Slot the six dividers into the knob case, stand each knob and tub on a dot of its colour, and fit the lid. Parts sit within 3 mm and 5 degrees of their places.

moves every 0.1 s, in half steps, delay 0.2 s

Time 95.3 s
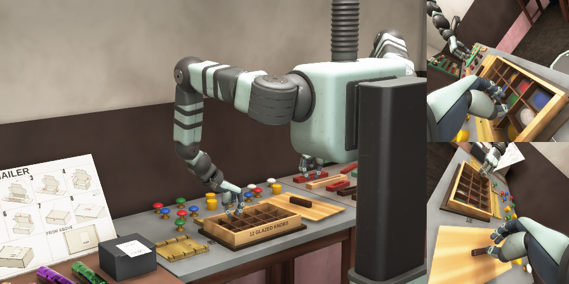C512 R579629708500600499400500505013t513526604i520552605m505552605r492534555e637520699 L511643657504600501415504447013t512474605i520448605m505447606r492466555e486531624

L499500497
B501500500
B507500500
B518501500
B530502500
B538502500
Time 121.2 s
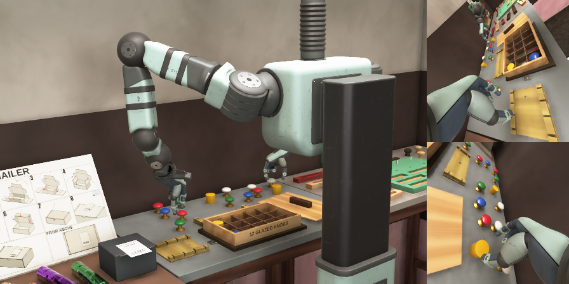C512 R553645761500600500400500507030t513510605i513568605m505537562r492534555e605544724 L472629631500600498472498404023t512485604i512436605m505464562r492466555e452515607

hold
hold
L501500498
hold
hold
R503498499
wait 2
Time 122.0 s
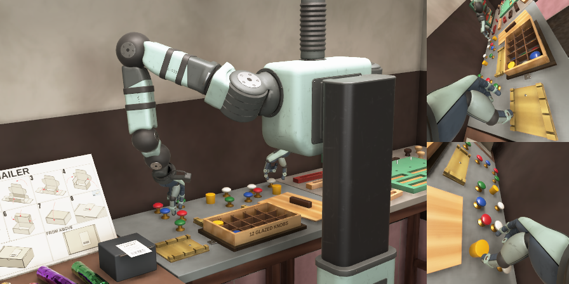C512 R553645761500600500400500507030t513510605i513568605m505537562r492534555e605544724 L472629631500600498472498404023t512485604i512436605m505464562r492466555e452515607

hold
R504514497
R504530497
R504534497
R504530497
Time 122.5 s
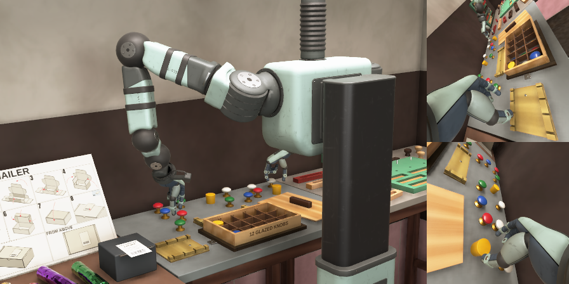C512 R554649761500600500400500507030t513510605i513568605m505537562r492534555e604547724 L472629631500600498472498404023t512485604i512436605m505464562r492466555e452515607

R502518496
hold
hold
R501498498
hold
Rt500502500i500498500
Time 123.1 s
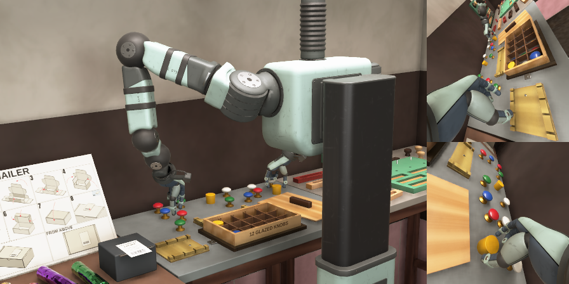C512 R554653761500600500400500507030t513510605i513568605m505537562r492534555e603551723 L472629631500600498472498404023t512485604i512436605m505464562r492466555e452515607

Rt500505500i500495500
hold
Rt500505500i500495500
Rt500504500i500495500
Rt500504500i500495500
Rt500505500i500495500
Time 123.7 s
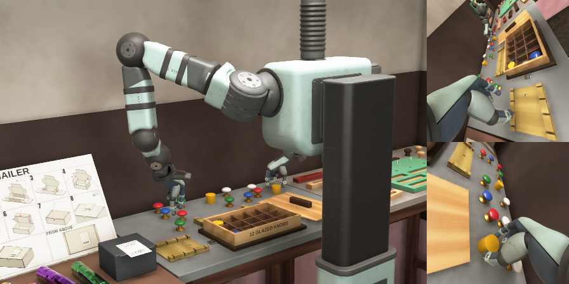C512 R554653761500600500400500507021t513516605i513562605m505537562r492534555e603551723 L472629631500600498472498404023t512485604i512436605m505464562r492466555e452515607

Rt500503499i500497499
R501494498t500505499i501495499m500500498r500500498
R501470498m500500497
R502444492t500507499i500494499r500500497
R500430467t500506499i500494499m500500497
R497432435e529416496
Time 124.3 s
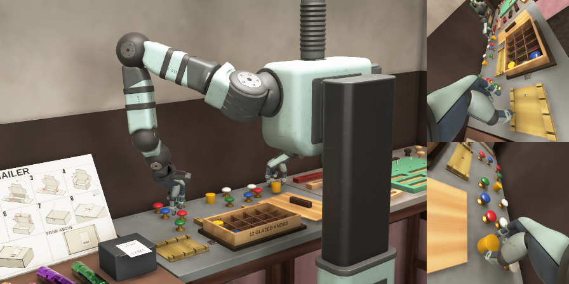C512 R554647760500600500400500507019t513517605i513561605m505537559r492534553e605545724 L472629631500600498472498404023t512485604i512436605m505464562r492466555e452515607

R493454406500502500500m500500498r500501498
R490478389500504500500
R491494383498504499500
R491498383498504499500
R489500382500504500500
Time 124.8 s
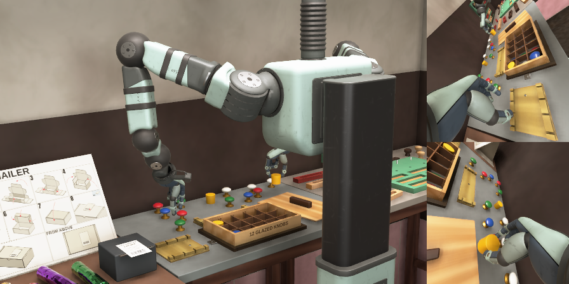C512 R551637732500600500401500510019t513517604i512560605m505537557r492535551e610528722 L472629631500600498472498404023t512485604i512436605m505464562r492466555e452515607

R489500382500504500500
R492498381
R491498383500504500500
R490502385
R493508393499502502500
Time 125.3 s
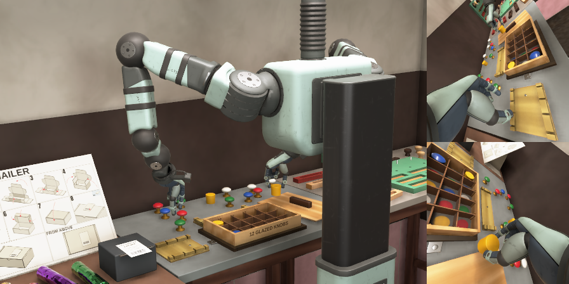C512 R548637703501600500401500514019t513517604i512560605m505537557r492535551e605529723 L472629631500600498472498404023t512485604i512436605m505464562r492466555e452515607

R495514416499502502500
R498520444500502500500e471548500
R500514471e488530501
hold
hold
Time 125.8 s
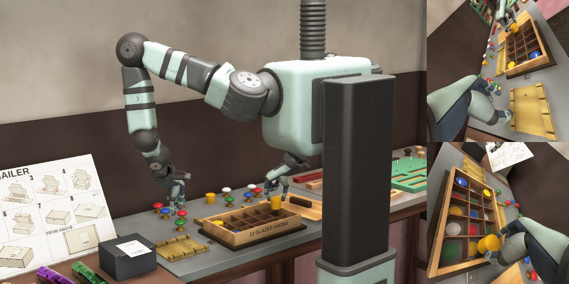C512 R546640684500600500401500516019t513517604i512560605m505537557r492535551e596541723 L471629631500600498472498404023t512485604i512436605m505464562r492466555e452515607

hold
hold
R501500498
hold
hold
hold
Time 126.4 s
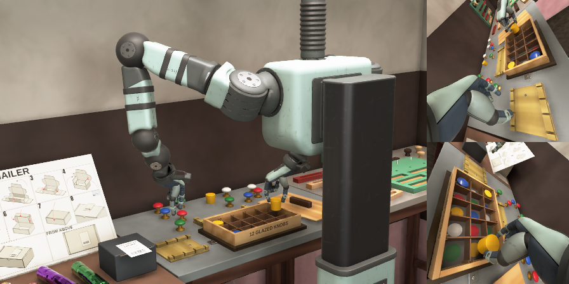C512 R546640684500600500401500515019t513517604i512560605m505537557r492535551e596541723 L471629631500600498472498404023t512485604i512436605m505464562r492466555e452515607

hold
hold
R502500501
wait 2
R503500499
hold
R503502499
R503512499
R505524498499500497500
R504530497
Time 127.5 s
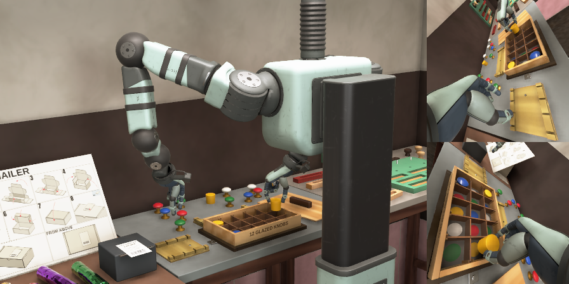C512 R546642684500600500401500515019t513517604i512560605m505537557r492535551e596542723 L471629631500600498472498404023t512485604i512436605m505464562r492466555e452515607

R502532496499500497500
R501526498500502496500
R502520501
R503516499
R503512499
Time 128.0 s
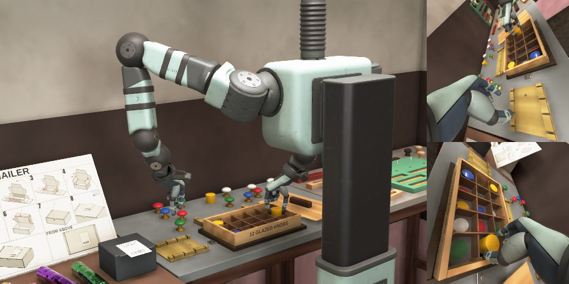C512 R546649684504600499401504516019t513517604i512560605m505537557r492535551e593548723 L471629631500600498472498404023t512485604i512436605m505464562r492466555e452515607

hold
R503502499
hold
hold
Rt500504500i501495500
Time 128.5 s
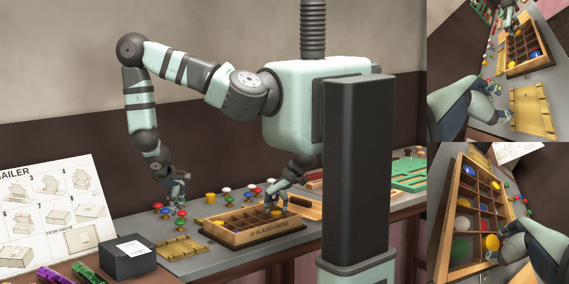C512 R546651684504600499401504516018t513518604i512561605m505537557r492535551e592549723 L471629631500600498472498404023t512485604i512436605m505464562r492466555e452515607

Rt500501500i500498500
Rt500499500i500501500
hold
Rt500498500i500501500
Ri500502500
Rt500497500
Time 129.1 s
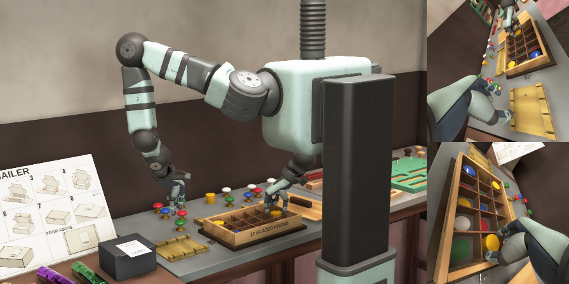C512 R546651684504600499401504516019t512518604i513561605m505537557r492535551e592549723 L471629631500600498472498404023t512485604i512436605m505464562r492466555e452515607

Rt500496500i499502500
R503500499500500500500i499503500
Rt500495500
hold
Rt501494500
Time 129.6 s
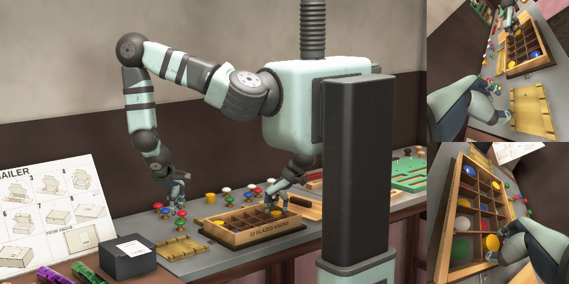C512 R546651683504600499401504516019t512517604i512562605m505537557r492535551e592549722 L471629631500600498472498404023t512485604i512436605m505464562r492466555e452515607

R504496500i499504500
R504476502t501493501i499505500
R497456507
R477458531i500501500
R454470556499498502500t499501500i500499500m500500501r500500501
R440484571501496503500t500503500i501498500m500500503r500499503
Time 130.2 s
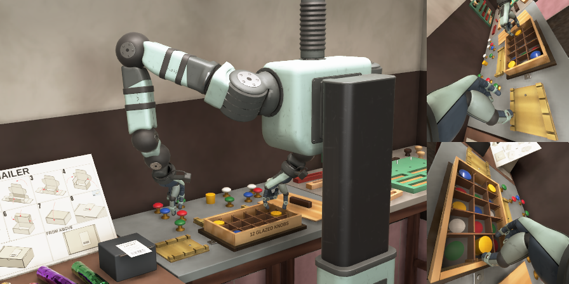C512 R543644688504600499401504516028t513511605i512566605m505537557r492535551e592541723 L472629631500600498472498404023t512485604i512436605m505464562r492466555e452515607

R436494576501494503500t500504500m500500504r500499504e481480493
R436498576m500500504e483492494
R438498577501496503500r500500502
R438496577501494503500
R437498574501494503500m500500501
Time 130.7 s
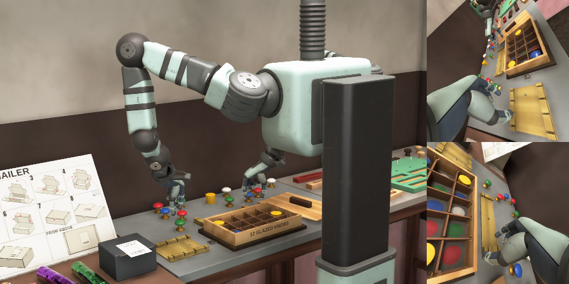C512 R525643710502600500401502511023t513515605i513564605m505537562r492534555e587535721 L471629631500600498472498404023t512485604i512436605m505464562r492466555e452515607

R439504573501496503500
R444508569501496503500
R457514550
R474516532
R491510515
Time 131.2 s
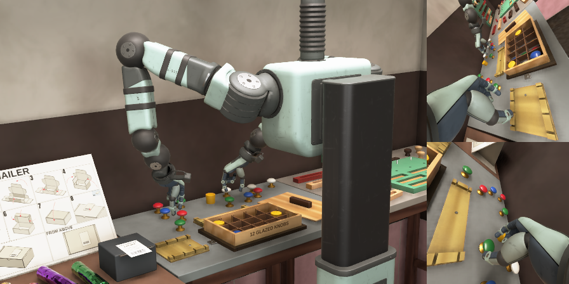C512 R511645727501600500400501507023t513515605i513564605m505537562r492534555e578540719 L471629631500600498472498404023t512485604i512436605m505464562r492466555e452515607

hold
hold
hold
hold
hold
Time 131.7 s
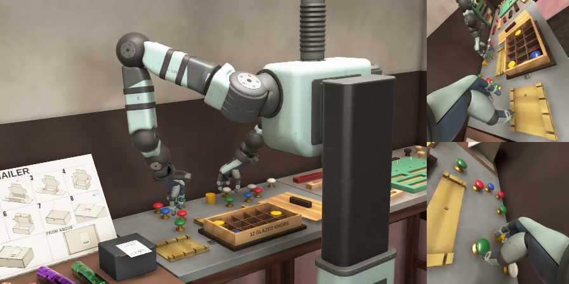C512 R509646729500600500400500508023t513515605i513564605m505537562r492534555e577542718 L471629631500600498472498404023t512485604i512436605m505464562r492466555e452515607

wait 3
R501514498500498500500t499497500i500503500
R501530498t499496500i500504500
R501534498
R501530498499500502500
R503518499
hold
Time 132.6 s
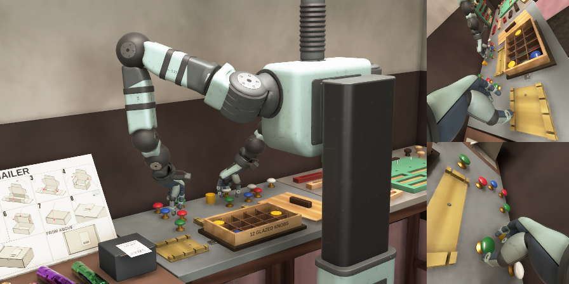C512 R509652728500600500400500507028t512512605i513568605m505537562r492534555e575549718 L471629631500600498472498404023t512485604i512436605m505464562r492466555e452515607

hold
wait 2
Rt500505500i500496500
Rt500506500i500495500
Ri500495500
Rt500505500i500495500
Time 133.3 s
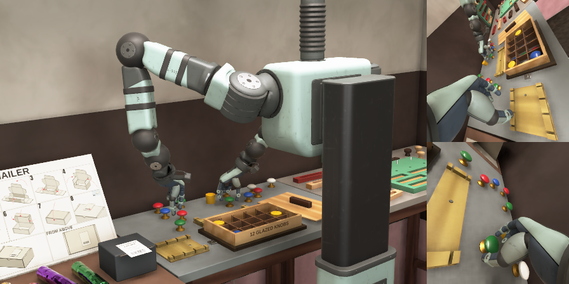C512 R509654729500600499400500507024t512514605i513565605m505537562r492534555e575549717 L471629631500600498472498404023t512485604i512436605m505464562r492466555e452515607

Rt500505500i500495500
Rt500505500i500495500
Rt500504499i500497500
Rt501505498i501495499m500500498r500500498
R503486499t501507499i501493499m500500497
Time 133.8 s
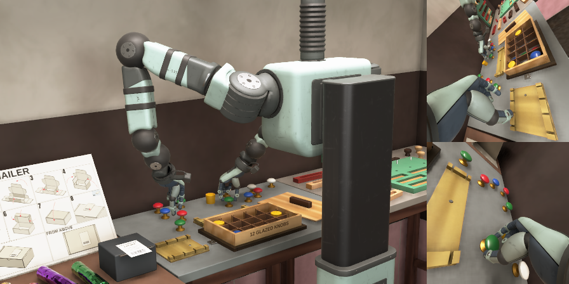C512 R509654728500600500400500507019t512518605i512562606m505537562r492534555e575549717 L471629631500600498472498404023t512485604i512436605m505464562r492466555e452515607

R503460499r500500497
R510438487t500507499m500500497e517450510
R528428469
R544438448500502500500m500500498r500501498
R562466430500504500500
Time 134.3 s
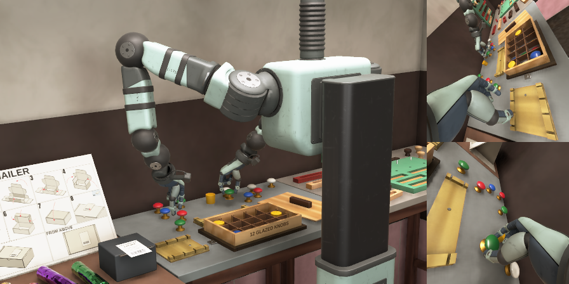C512 R511642725500600500400500507018t513519605i513561606m505537558r492534552e580538719 L471629631500600498472498404023t512485604i512436605m505464562r492466555e452515607

R569486420500504500500
R570496416500504500500
R572500417500504500500e530498507
R570500416498504499500e532510508
R571498414498504499500e532518508
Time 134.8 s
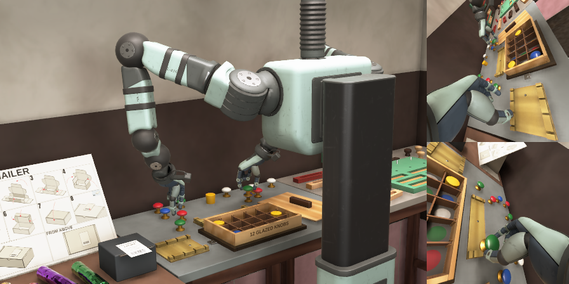C512 R531638702500600500401500511018t513519605i513562606m505537557r492535550e589531721 L471629631500600498472498404023t512485604i512436605m505464562r492466555e452515607

R571498414500504500500
R570502416500504500500
R568506417
R557512430500502500500
R543518451
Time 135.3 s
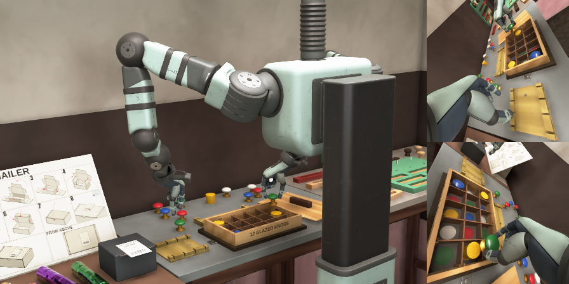C512 R548638681500600500401500515018t513519605i513562606m505537557r492535550e598541724 L471629631500600498472498404023t512485604i512436605m505464562r492466555e452515607

R527518471
R512510488500500500500
hold
hold
hold
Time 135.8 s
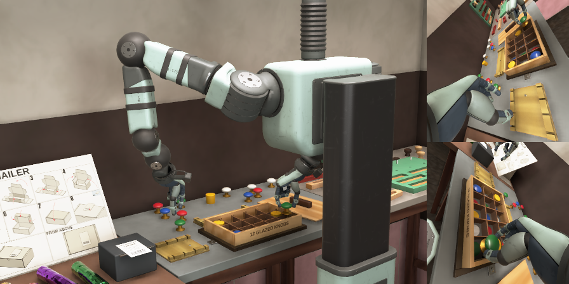C512 R554641674500600500401500516018t513519605i513562606m505537557r492535550e605554723 L471629631500600498472498404023t512485604i512436605m505464562r492466555e452515607

hold
hold
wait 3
R502512496
R502524496499500497500
R503530499498500495500
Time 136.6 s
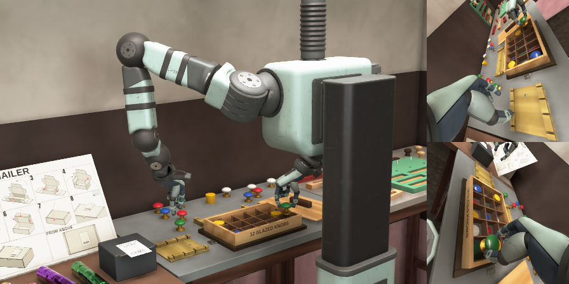C512 R554642674500600500401500516018t513519605i513562606m505537557r492535550e605555723 L471629631500600498472498404023t512485604i512436605m505464562r492466555e452515607

R502528501499500493500
R503524499
R501518498499500497500
R504514497
R503510499501500498500
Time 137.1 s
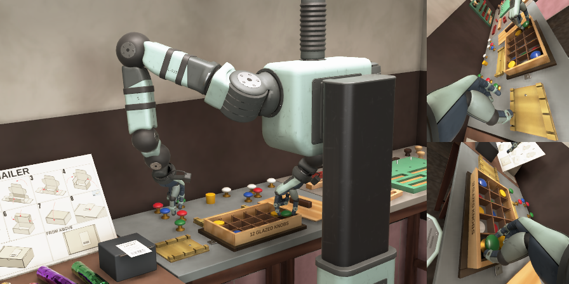C512 R554650674505600499401505516018t513519605i513562606m505537557r492535550e599556722 L471629631500600498472498404023t512485604i512436605m505464562r492466555e452515607

R503506499
hold
hold
Rt500505499i500495499m500500499
Rt500502500i500498500m500500499
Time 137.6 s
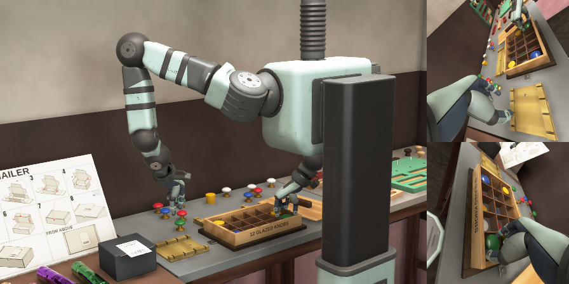C512 R554651674506600499401506516018t513519605i513562606m505537557r492535550e598557722 L471629631500600498472498404023t512485604i512436605m505464562r492466555e452515607

Rt500499500i500501500m500500501
Rm500500501
Rt500499500i500501500
Rt500499500i500501500
Rt500497500i500503500
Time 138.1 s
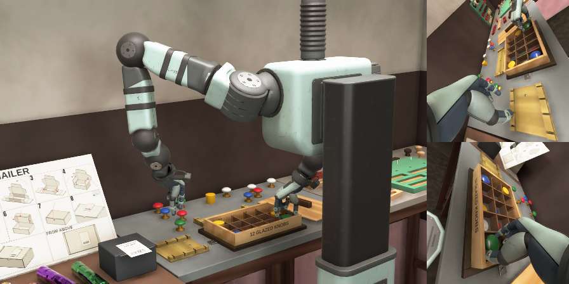C512 R554651673506600499401506516020t513517605i513563606m505537557r492535550e598557722 L471629631500600498472498404023t512485604i512436605m505464562r492466555e452515607

Ri500504500
Rt500497500
Ri500505500
Rt499496500
Ri500506500
R502496501t499495500
R500474504i500507500e511476505
R498452514499498502500t499494500e514448509
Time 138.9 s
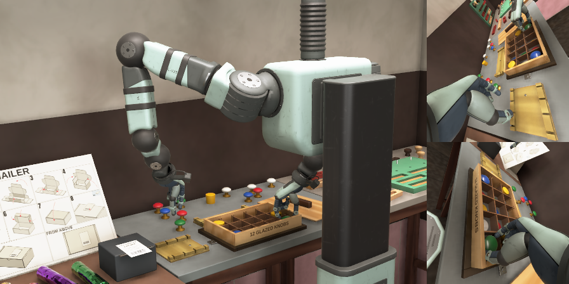C512 R554651674506600499401506516021t513517605i513563605m505537557r492535550e598557722 L471629631500600498472498404023t512485604i512436605m505464562r492466555e452515607

R490458550499490502500i500502500
R481476588499482502500t499500500i500496500m500500502r500499502
R476490608499474502500t500503500i500495500m500500503r500499503
R475496610499470502500m500500504r500499504
R474498612499466502500
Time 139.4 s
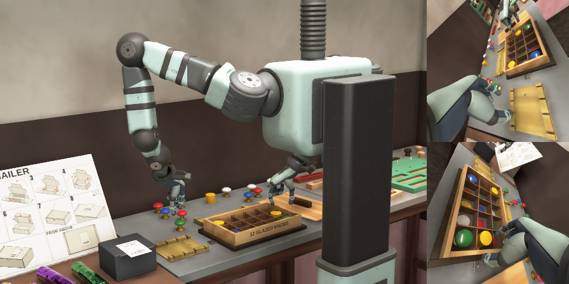C512 R550643691504600499400504503026t512513605i513566605m505537559r492534552e601537724 L471629631500600498472498404023t512485604i512436605m505464562r492466555e452515607

R475498610499462502500m500500502r500500502
R474498607501460503500i500499500
R474500607500462504500
R474500607498464504500
R473498609499464502500
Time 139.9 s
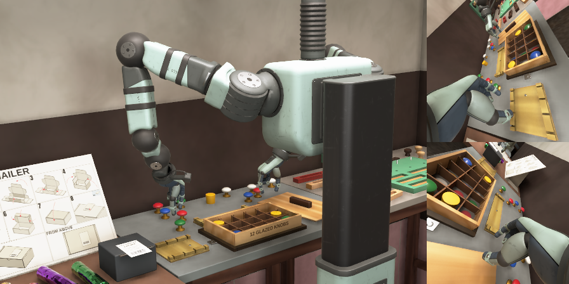C512 R542643722502600500405502468023t512515605i513564605m505537562r492534555e598533723 L471629631500600498472498404023t512485604i512436605m505464562r492466555e452515607

R475500601499470502500
R477504591499476502500
R481510577501480503500
R486516558502486501500
R495514535502494501500
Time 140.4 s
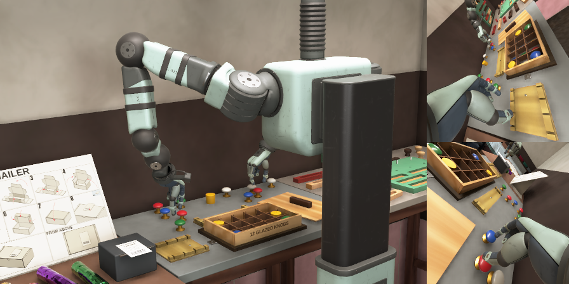C512 R536644748500600500417500444023t512515605i513564605m505537562r492534555e588551722 L471629631500600498472498404023t512485604i512436605m505464562r492466555e452515607

hold
hold
hold
hold
hold
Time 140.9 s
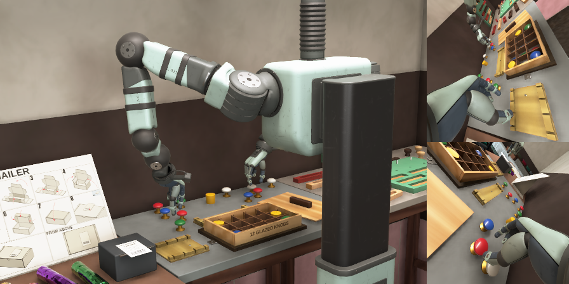C512 R535646753500600500419500441023t512515605i513564605m505537562r492534555e586560719 L471629631500600498472498404023t512485604i512436605m505464562r492466555e452515607

hold
R501498498
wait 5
R503496495
hold
hold
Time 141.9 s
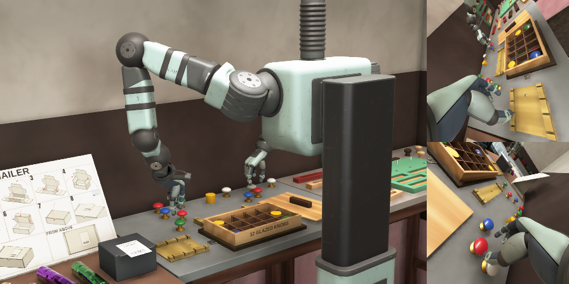C512 R535646753500600500419500442023t512515605i513564605m505537562r492534555e586560719 L471629631500600498472498404023t512485604i512436605m505464562r492466555e452515607

hold
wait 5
R509512495t500497500i500504500
R511528494500498500500t500496500
R510534493
R506530496
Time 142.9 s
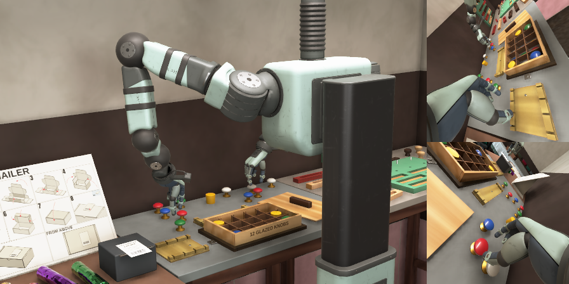C512 R536648753500600500419500441025t512514605i513565605m505537562r492534555e586563719 L471629631500600498472498404023t512485604i512436605m505464562r492466555e452515607

R504516497
hold
hold
hold
R502498496
Rt500505500i499497500
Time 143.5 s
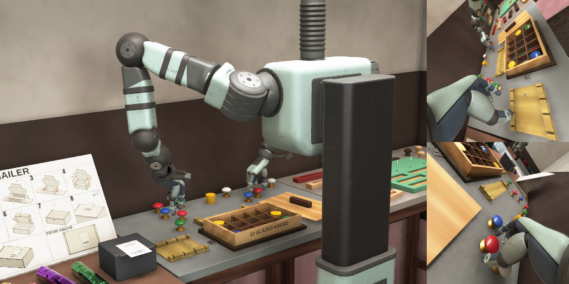C512 R536654753500600500419500441028t512511605i513568605m505537562r492534555e585569716 L471629631500600498472498404023t512485604i512436605m505464562r492466555e452515607

Rt500506500i499495500
Ri500495500
Rt500505500i500495500
Rt500505500i500494500
hold
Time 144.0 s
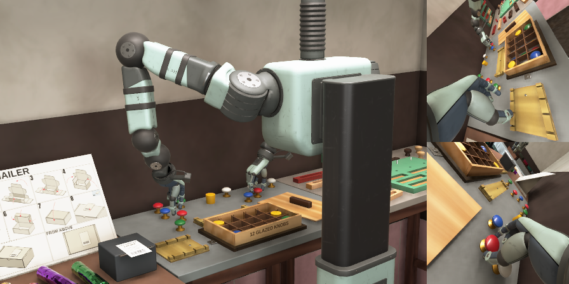C512 R536654753500600500419500441021t512516605i512563605m505537562r492534555e585569716 L471629631500600498472498404023t512485604i512436605m505464562r492466555e452515607

Ri501496499
Rt500505499i501495499m500500498r500500498
R504482497t501508499i501492499m500500497
R504458497r500500497
R503438484500496500500m500500497
R505428456500486500500e513390524
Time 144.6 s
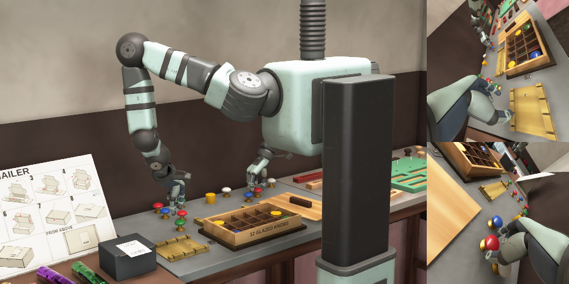C512 R536651753500600500419500441018t512518605i513561606m505537560r492534553e586563719 L471629631500600498472498404023t512485604i512436605m505464562r492466555e452515607

R507438428500476500500m500500498r500501498
R508464402500466500500
R512486391498460499500
R511494388498454499500
R511498388498452499500
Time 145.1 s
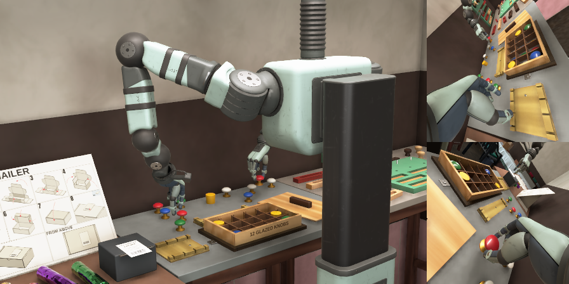C512 R537638736500600501434501425018t513518605i512561606m505537557r492535551e586537721 L472629631500600498472498404023t512485604i512436605m505464562r492466555e452515607

R511500388500452500500
R510500390500456500500
R511504392498460499500
R509510409498470499500
R506518436500480500500
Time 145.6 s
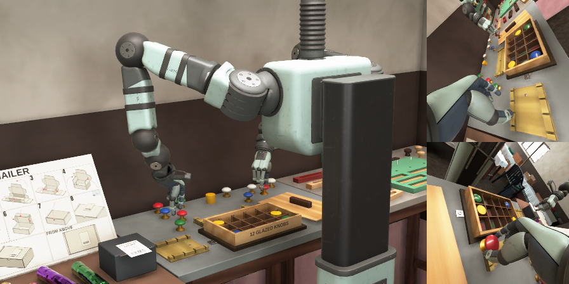C512 R539638705500600501471501404018t513518605i512561606m505537557r492535550e571527714 L471629631500600498472498404023t512485604i512436605m505464562r492466555e452515607

R504518462500490500500
hold
R504500497
hold
hold
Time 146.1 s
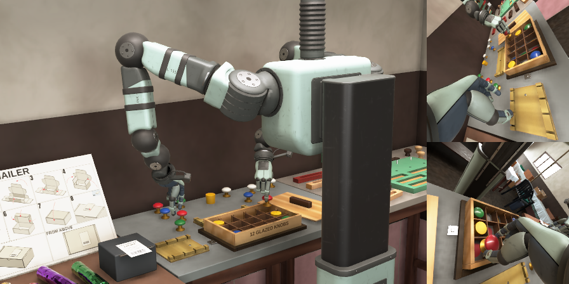C512 R540641693500600500484500401018t513518605i512561606m505537557r492535550e565528711 L471629631500600498472498404023t512485604i512436605m505464562r492466555e452515607

hold
hold
R503500499500498500500
hold
hold
hold
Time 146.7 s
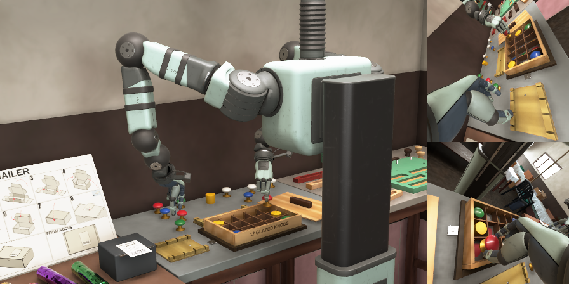C512 R540641693500600500485500401018t513518605i512561606m505537557r492535550e565528711 L471629631500600498472498404023t512485604i512436605m505464562r492466555e452515607

hold
R502498501
hold
R504500502
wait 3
R501512498502500501500
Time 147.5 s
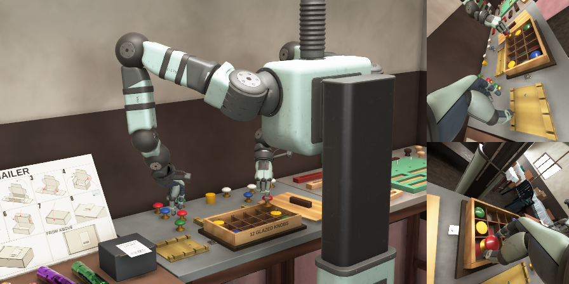C512 R540642693500600500485500401018t513518605i512561606m505537557r492535550e565528711 L471629631500600498472498404023t512485604i512436605m505464562r492466555e452515607

R500524500504502500500e500524504
R500528500504502500500
R500528500506500501500
R501524498
R504518497504500500500
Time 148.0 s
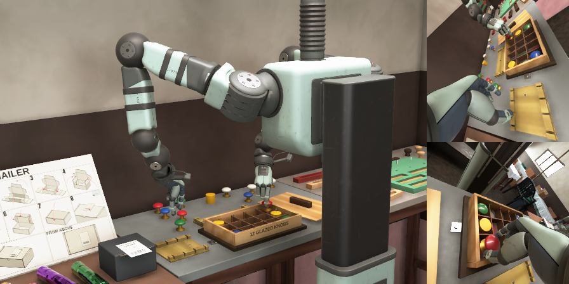C512 R540648693500600504484504401018t513518605i512561606m505537557r492535550e564533711 L471629631500600498472498404023t512485604i512436605m505464562r492466555e452515607

R503514499
R503510499
hold
hold
R503500499
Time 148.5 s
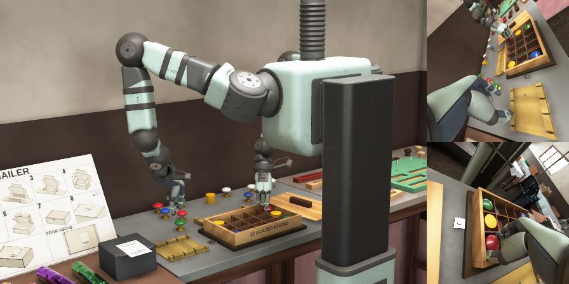C512 R540651693500600506484506401018t512518605i512561606m505537557r492535550e563536711 L471629631500600498472498404023t512485604i512436605m505464562r492466555e452515607

hold
Rt500505499i501495499
Rt500502500i500498500
Rt500499500i500501500
hold
Rt500499500i500501500
Rt500498500
